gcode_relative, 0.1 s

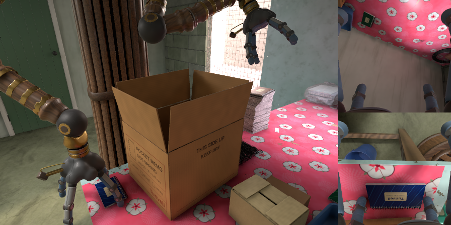R 483 -335 15, 0 -1 -100, -72 69 0, 195, tips 0 -110 179, 109 0 179, 0 110 179, -110 0 179. L 556 446 435, 53 15 -83, -83 28 -48, 195, tips 0 110 179, 110 0 179, 0 -110 179, -110 0 179. Camera 1082 -361 545, -80 46 -39, 52 86 -4

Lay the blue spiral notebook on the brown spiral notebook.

T1 G91 G1 X0.1 Y0.3 Z-0.2
